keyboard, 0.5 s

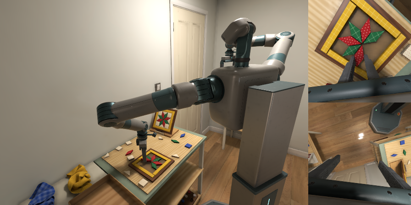R 630 231 1313, 0 100 0, -92 0 -39, 128. L -111 715 880, 0 100 0, 5 0 -100, 30. Base. Camera 763, -2 32 95, 100 6 0

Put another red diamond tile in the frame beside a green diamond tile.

L> f8 z15
